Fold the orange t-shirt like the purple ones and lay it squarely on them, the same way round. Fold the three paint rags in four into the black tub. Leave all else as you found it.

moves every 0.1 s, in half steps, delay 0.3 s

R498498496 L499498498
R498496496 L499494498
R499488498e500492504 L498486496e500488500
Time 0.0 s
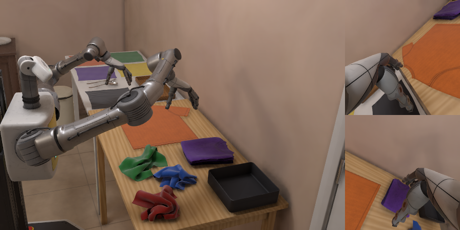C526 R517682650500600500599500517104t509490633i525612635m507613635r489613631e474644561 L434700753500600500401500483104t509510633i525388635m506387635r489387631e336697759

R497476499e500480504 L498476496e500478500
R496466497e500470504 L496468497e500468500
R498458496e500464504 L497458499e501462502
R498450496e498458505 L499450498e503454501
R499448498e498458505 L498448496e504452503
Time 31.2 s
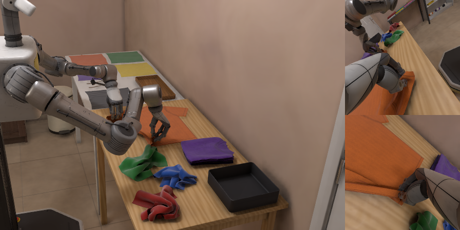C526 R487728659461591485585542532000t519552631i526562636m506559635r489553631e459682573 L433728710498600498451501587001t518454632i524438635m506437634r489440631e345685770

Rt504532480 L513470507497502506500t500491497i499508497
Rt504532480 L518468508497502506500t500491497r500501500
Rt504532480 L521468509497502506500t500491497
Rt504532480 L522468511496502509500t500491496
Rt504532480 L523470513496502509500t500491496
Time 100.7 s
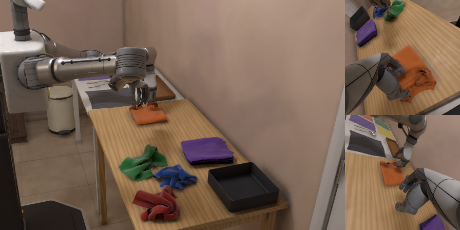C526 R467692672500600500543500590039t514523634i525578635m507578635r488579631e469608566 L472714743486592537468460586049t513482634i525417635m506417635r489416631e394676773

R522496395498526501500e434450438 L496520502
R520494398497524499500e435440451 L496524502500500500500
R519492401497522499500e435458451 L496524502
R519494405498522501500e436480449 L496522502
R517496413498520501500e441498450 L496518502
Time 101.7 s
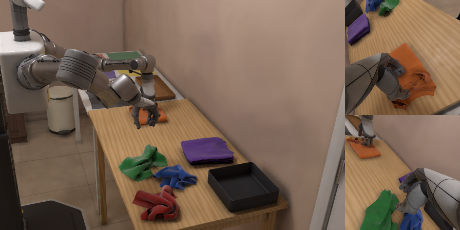C526 R479690617500600501577499564039t514523634i525578635m507578635r488579631e433599525 L471724741485591540468458585049t513482634i525417635m506417635r489416631e392681771

R502498483 L492498518
R499498494 L492498515
R497498499500502500500
hold
L498498501
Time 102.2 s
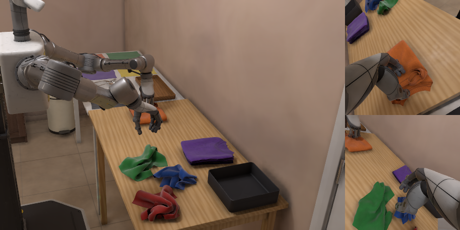C526 R482690606500600500582500557039t514523634i525578635m507578635r488579631e424604518 L469724745485591539468458585049t513482634i525417635m506417635r489416631e390681773

hold
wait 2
R497496504 L496500502
R498496505 L496500505
hold
R496498502
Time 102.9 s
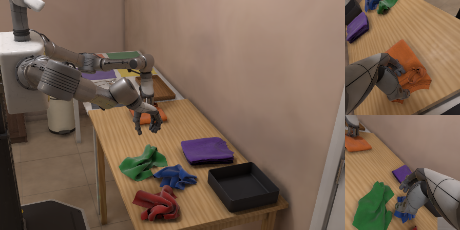C526 R482690605500600500582500557039t514523634i525578635m507578635r488579631e423604518 L469724746485591540468458585049t513482634i525417635m506417635r489416631e389681773

hold
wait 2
L497496504
L497494506
L494494510
L492492511
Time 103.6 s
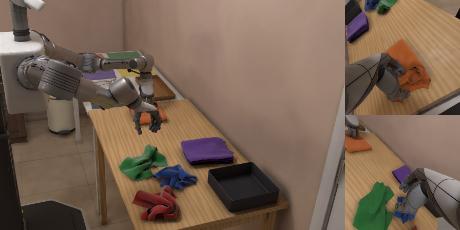C526 R482690606500600500582500557039t514523634i525578635m507578635r488579631e424604518 L468725746485591540468458585049t513482634i525417635m506417635r489416631e389681774

L492492514
L492494515
L492496515
L493496513
L493496513
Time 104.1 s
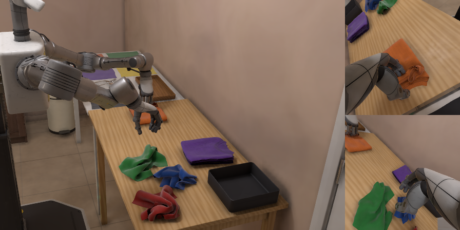C526 R482690606500600500582500557039t514523634i525578635m507578635r488579631e424604518 L468723749485591540468458585049t513482634i525417635m506417635r489416631e388680775

L492496515
L492496515
L492498515
L491500516
L491500516
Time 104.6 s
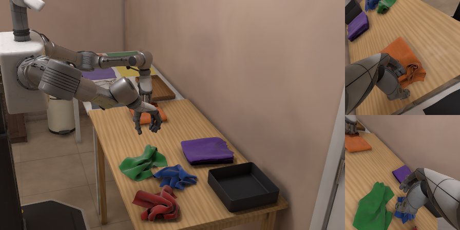C526 R482690606500600500582500557039t514523634i525578635m507578635r488579631e424604518 L466722752485591539468458585049t513482634i525417635m506417635r489416631e386679777

L492502518
L492504518
L491506516
L492504515
L493502513
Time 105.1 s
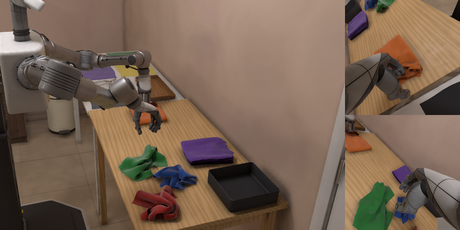C526 R482690606500600500582500557039t514523634i525578635m507578635r488579631e424604518 L464723757485591540468458585049t513482634i525417635m506417635r489416631e384679779

L495502507
L496502505
hold
hold
hold
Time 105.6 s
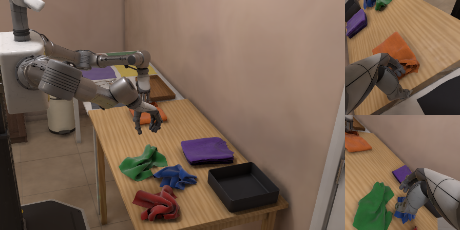C526 R482690606500600500582500557039t514523634i525578635m507578635r488579631e424604518 L463724760485591539468458585049t513482634i525417635m506417635r489416631e382679780

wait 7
L500490500
L500480500
L502474499
L503474501
L504478500
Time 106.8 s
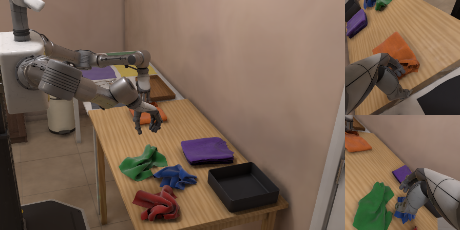C526 R482690606500600500582500557039t514523634i525578635m507578635r488579631e424604518 L463723761485591540468458585049t513482634i525417635m506417635r489416631e382678780

L506484499
L512492493
L515496485
L521500475
L527500470
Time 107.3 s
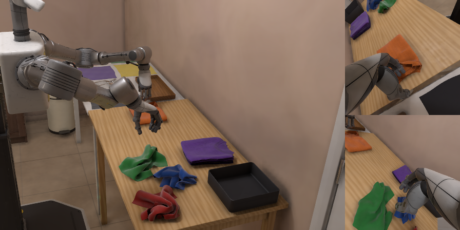C526 R482690606500600500582500557039t514523634i525578635m507578635r488579631e424604518 L465718760485591539468458585049t513482634i525417635m506417635r489416631e384676781

L527498465
L525498466
L520500471
L515502481
L509506491
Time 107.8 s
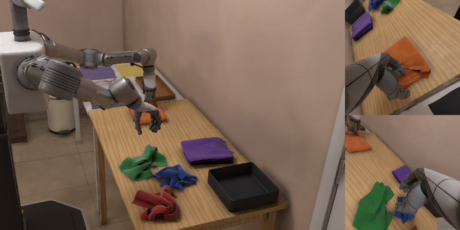C526 R482690606500600500582500557039t514523634i525578635m507578635r488579631e424604518 L472718752485591540468458585049t513482634i525417635m506417635r489416631e391675776

L505512497
L502518499
L499522498
L499522498
L498518501
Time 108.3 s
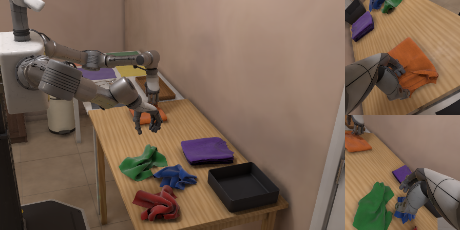C526 R482690606500600500582500557039t514523634i525578635m507578635r488579631e424604518 L476720749485591540468458585049t513482634i525417635m506417635r489416631e395676772

L497510506
L494502510
L492500514
L490500519
L491498521
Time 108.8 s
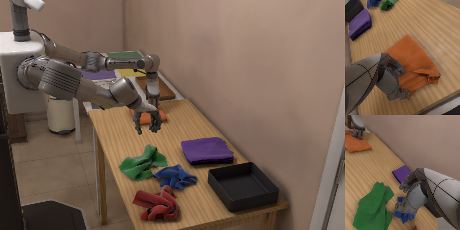C526 R482690606500600500582500557039t514523634i525578635m507578635r488579631e424604518 L476725749485591540468458585049t513482634i525417635m506417635r489416631e395678771

L491498521
L490498519
L491498516
L491496516
L492496518
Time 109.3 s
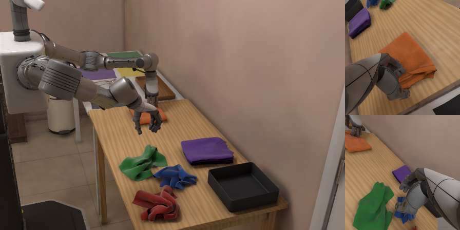C526 R482690606500600500582500557039t514523634i525578635m507578635r488579631e424604518 L474725754485591539468458585049t513482634i525417635m506417635r489416631e392678773

L492496518
L492496518
L490498519
L491500521
L490500524
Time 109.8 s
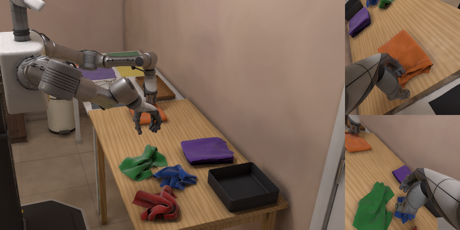C526 R482690606500600500582500557039t514523634i525578635m507578635r488579631e424604518 L473725758485591539468458585049t513482634i525417635m506417635r489416631e390677775

L490500524
L490502524
L489502522
L491500516
L493498508
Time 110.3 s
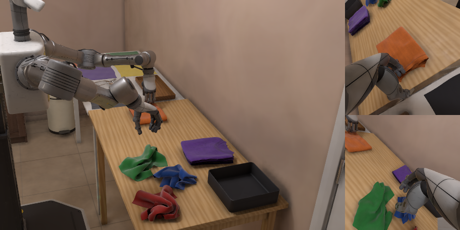C526 R482690606500600500582500557039t514523634i525578635m507578635r488579631e424604518 L470725764485591539468458585049t513482634i525417635m506417635r489416631e388676777

L493492504
L494484501499500498500
L494472501497500499500
L494464501496500500500
L496460500495500498500
